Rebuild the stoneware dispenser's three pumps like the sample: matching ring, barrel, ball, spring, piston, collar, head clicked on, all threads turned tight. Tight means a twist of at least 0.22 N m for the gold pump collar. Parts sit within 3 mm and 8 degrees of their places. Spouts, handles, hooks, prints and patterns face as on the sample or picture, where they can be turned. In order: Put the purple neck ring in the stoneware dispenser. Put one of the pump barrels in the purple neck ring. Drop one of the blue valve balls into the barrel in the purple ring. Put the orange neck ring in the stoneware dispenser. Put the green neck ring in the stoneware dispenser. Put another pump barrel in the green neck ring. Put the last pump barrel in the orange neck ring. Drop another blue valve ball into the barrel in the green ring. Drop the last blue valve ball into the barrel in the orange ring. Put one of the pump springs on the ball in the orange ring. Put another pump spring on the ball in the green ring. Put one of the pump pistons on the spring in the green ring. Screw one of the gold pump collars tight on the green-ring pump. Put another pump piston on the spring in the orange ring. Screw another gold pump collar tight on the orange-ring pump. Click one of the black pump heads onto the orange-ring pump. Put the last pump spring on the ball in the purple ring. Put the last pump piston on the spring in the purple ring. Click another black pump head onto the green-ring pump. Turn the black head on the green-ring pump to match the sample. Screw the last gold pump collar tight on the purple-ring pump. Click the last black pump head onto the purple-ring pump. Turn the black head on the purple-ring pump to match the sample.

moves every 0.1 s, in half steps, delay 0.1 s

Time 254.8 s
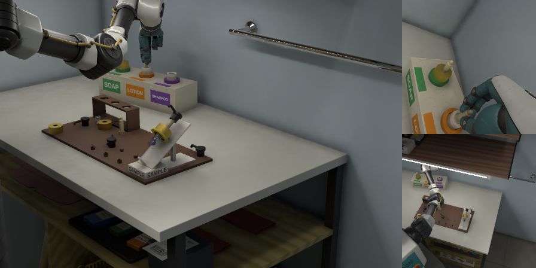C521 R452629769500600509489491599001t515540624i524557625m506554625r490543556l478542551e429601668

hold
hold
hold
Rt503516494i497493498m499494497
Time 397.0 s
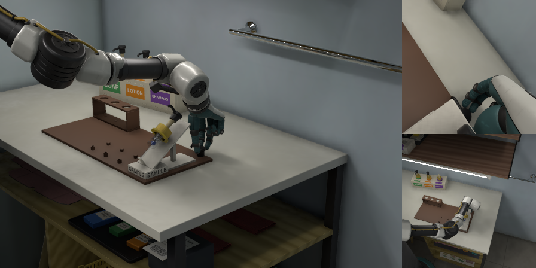C521 R496656650498600497540504592026t515527624i524568625m506568625r490540566l479539560e419584594

Rt500504500i500496500m500496500
Rt500499500m500496500
Rt500501500i499500500m501500500
Rt501509498i499498500m500498499r500500499l500500499
Rt502517495i499496498m500495497r500500497l500500497
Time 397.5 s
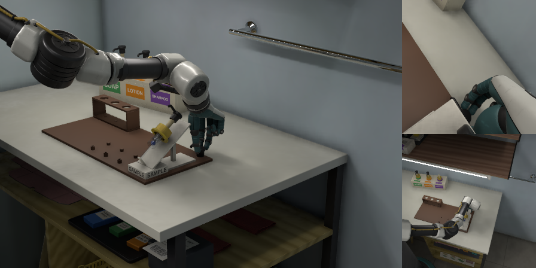C521 R496656650499600497540504592020t515528625i524565625m506564625r490540566l479539560e419584594

Rt502519494i499492498m499492497l501500497
Ri499491497r500500497
R498488501i499490498m500491497r500500497l501501498
R500480503i499490497l500500498
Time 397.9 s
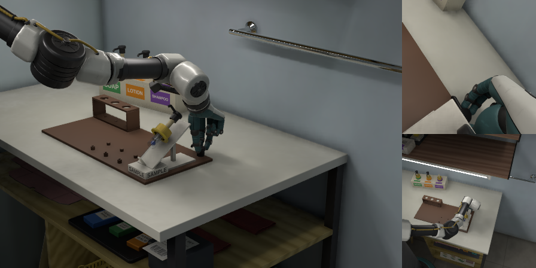C521 R496656650499600497540504592017t516532624i524565625m506563625r490540563l479539557e419584594

R504468505r500500497l500500498
R507460510t501517494i498491497r500500497l500500498
R513442518502504499500
R517426523502508499500r500501498l500501498
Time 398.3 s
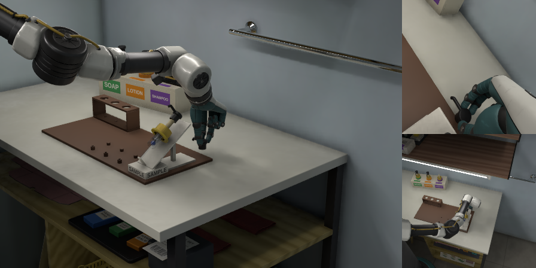C521 R497650651499600497540504592017t515532624i524564625m506563625r490540559l479540554e421582594

R513412525500520500500
R506406525499530498500
R495406524499536498500r499501499l500501499
R485410521500536500500
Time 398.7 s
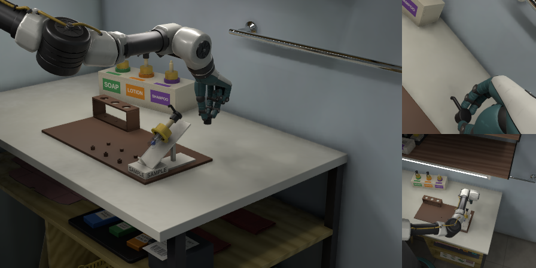C521 R500633656499600497553503585017t515532624i524564625m506563625r491541558l479541552e423576592

R480416520501532502500
R480426517501526502500r500501499l500500499
R485444513500518500500
R489462508500512500500
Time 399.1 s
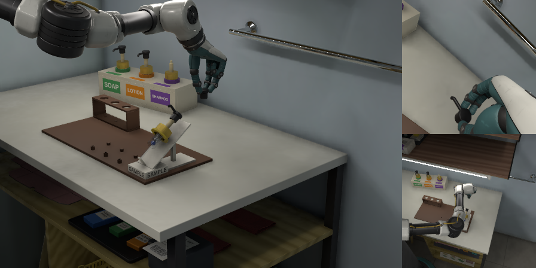C521 R497618660498600497569503572017t515532624i524564625m506563625r490542556l478542551e426566585

R494480505
hold
hold
hold
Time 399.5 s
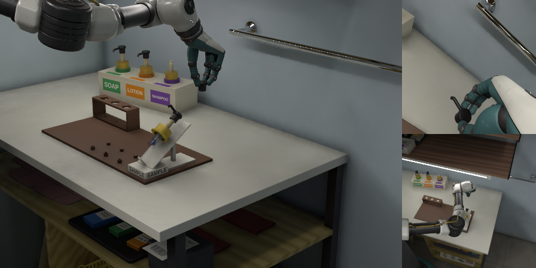C521 R497615661498600497572503570017t515532624i524564625m506563625r490542556l478542551e426563584

B500500501
B498497509
B495493524
B492488542
B490483556
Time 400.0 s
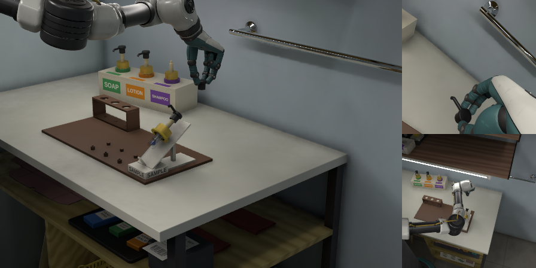C521 R496615666498600497569503572017t515532624i524564625m506563625r490542556l478542551e428563587

B488480566
B487479569
B487479569
R493494500 B489481563
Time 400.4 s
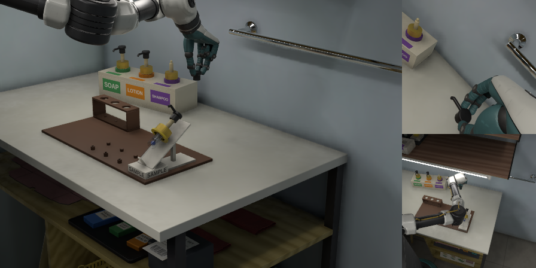C521 R492615690498600497556503583017t515532624i524564625m506563625r490542556l478542551e438563601

B491485551
B493489537
B496494519
B497497512
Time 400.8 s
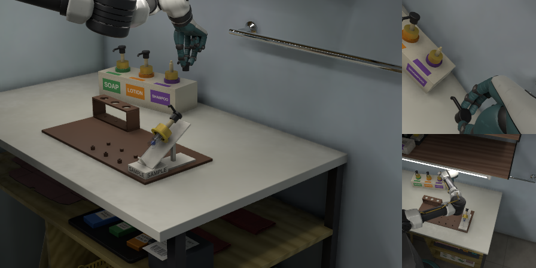C521 R484615711499600497542504590017t515532624i524564625m506563625r490542556l478542551e445562615

B495497519
B490493536
B485488552
B482485564
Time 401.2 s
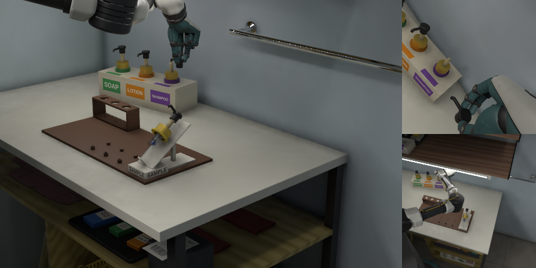C521 R479615719499600497537503593017t515532624i524564625m506563625r490542556l478542551e447562620

B481484569
B481485569
Rt501516495m499491496r500501500 B482486563
B486489553
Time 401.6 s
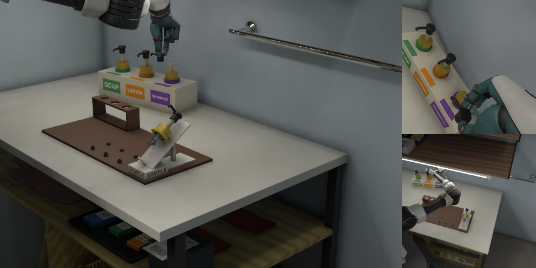C521 R463615739499600497519503598017t515532624i524564625m506563625r490542556l478542551e449563636

B490492537
B495496519
hold
hold
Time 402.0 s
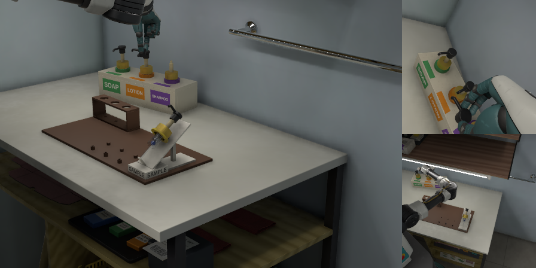C521 R451615750500600497507503600016t515532624i524564625m505563625r490543556l478542551e449562646

R504494499 B500500500
R518494501500498500500
R540490503503494500500
R558488507503490500500
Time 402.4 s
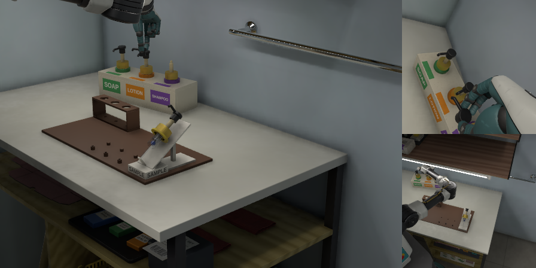C521 R451615751500600497507503600016t515532624i524564625m505563625r490543556l478542551e449562647

R573480511503486500500
R576480511503484500500
R567486510504488499500
R549494506502492499500
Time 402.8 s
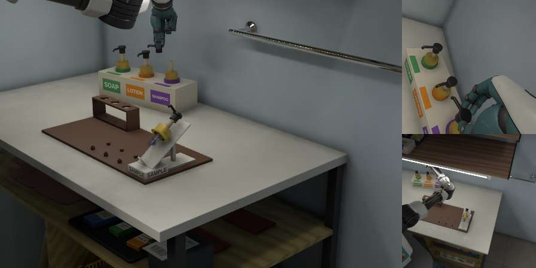C521 R465612753499600498498502600016t515532624i524564625m505563625r490543556l478542551e445565652

R526506501502496499500
R509512498
hold
hold
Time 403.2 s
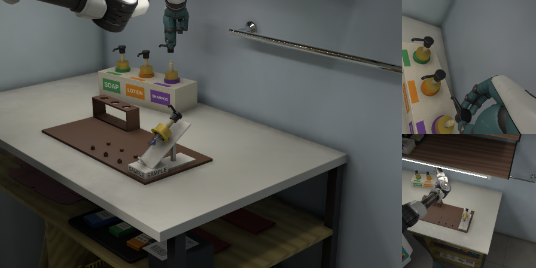C521 R472613755499600500494500600016t515532624i524564625m505563625r490543556l478542551e441568658

R498496497
hold
hold
R496502495
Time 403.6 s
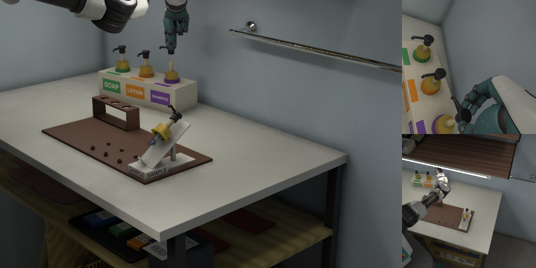C521 R473614755500600500494500600016t515532624i524564625m505563625r490543556l478542551e440568658

R498508494500500500500
R498516494500500503500
R498518494
R496518495
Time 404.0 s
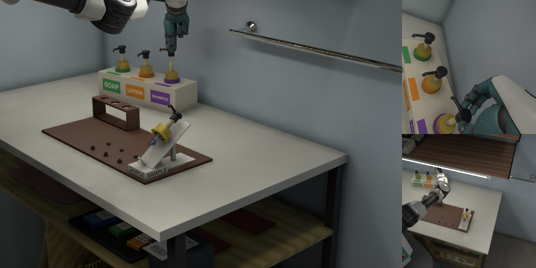C521 R473616754500600500494500600016t515532624i524564625m505563625r490543556l478542551e440569658

R496512495
R496508495
R496506495
hold
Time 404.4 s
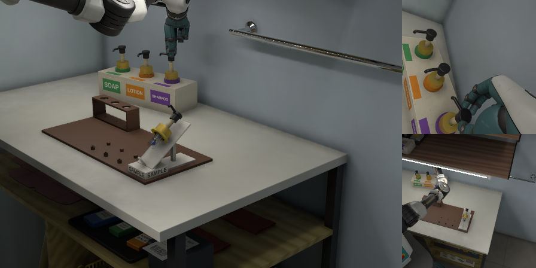C521 R473620754498600500494500600016t515532624i524564625m505563625r490543556l478542551e439570659

hold
hold
R498510494t501524491i498487496m500488495
R498516494t501527489i498485495m500487494
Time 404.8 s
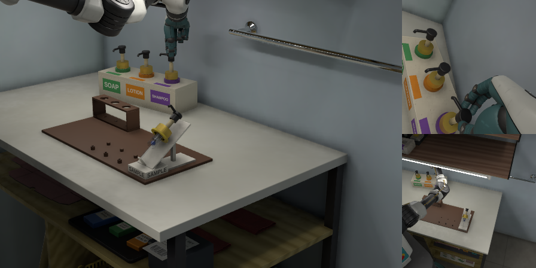C521 R473620754499600500494500600016t515532624i524564625m505563625r490543556l478542551e439570659

R495524494t502528489m500486494
R494530492
R494536492
R495538494t504529488
